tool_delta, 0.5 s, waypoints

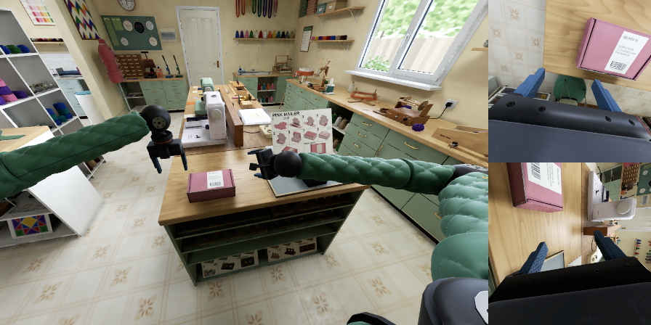R 43 425 562, -46 53 71, -29 -85 45, 90. L -289 413 516, 0 100 0, 98 0 19, 90. Base. Head -14 36. Camera 614, 0 60 80, 100 0 0

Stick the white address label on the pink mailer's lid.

R504500499500500500500 L498499499 E500499
